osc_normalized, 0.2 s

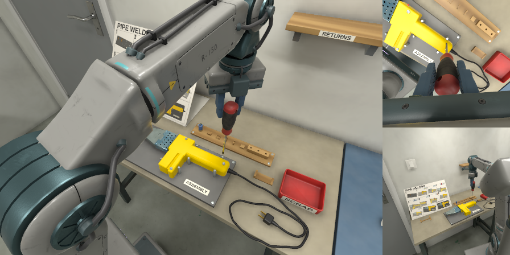R 509 -13 232, 0 0 -100, 79 -62 0, 32. Camera 192 -193 567, 49 46 -74, 67 -74 -3

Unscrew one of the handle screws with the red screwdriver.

[-0.065, -0.004, -0.015, 0.007, 0.008, -0.357, 0.58]
